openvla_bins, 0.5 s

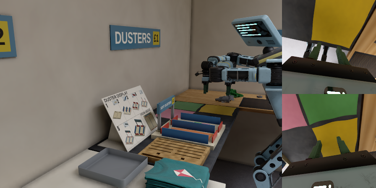R 520 -20 1949, 1 98 22, 46 -20 87, 50. L 673 -6 1872, 1 98 22, 46 -20 87, 50. Base. Camera 551, -1 -98 -21

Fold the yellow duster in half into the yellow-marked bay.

128 128 128 128 128 128 116 128 128 128 128 128 128 116 128 122 128
